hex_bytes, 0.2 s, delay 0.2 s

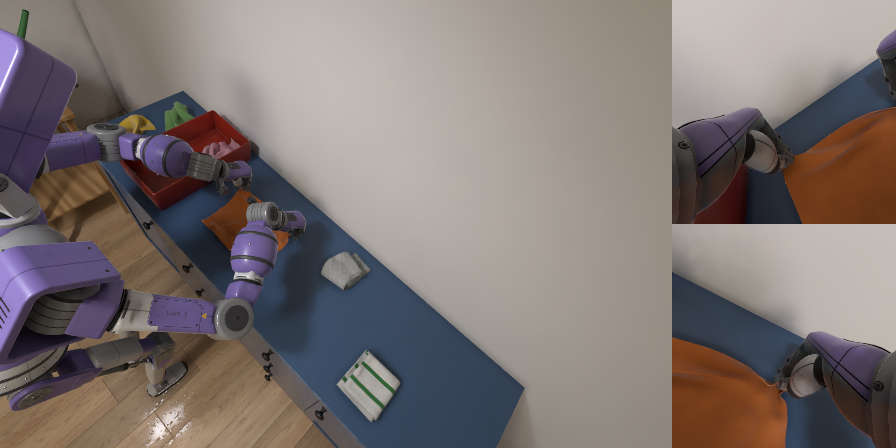R 4 977 579, 0 100 0, 84 0 54, 0, tips 16 48 122, 24 51 126, 6 50 126, -13 47 121. L -164 932 713, 7 99 7, -67 10 -74, 0, tips 13 -46 123, 21 -46 124, 3 -51 125, -12 -47 122. Base. Camera 1000, 14 83 53, 99 -16 0

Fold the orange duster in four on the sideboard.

8007F57E48007FD7F4FFF800800800800800800800800800800800800800800800800800800FFF800800800800800800800800800800800800800800800
